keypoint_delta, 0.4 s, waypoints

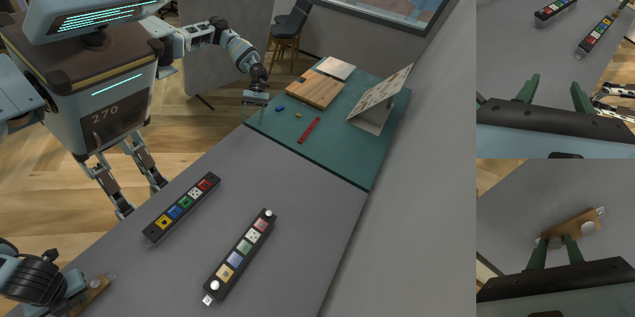R -357 765 142, 0 100 1, 78 -1 62, 35. L 126 639 806, -9 65 -76, -99 1 12, 60. Base. Camera 805, 8 74 67, 99 -10 0

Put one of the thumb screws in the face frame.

R500498500527500522473500478
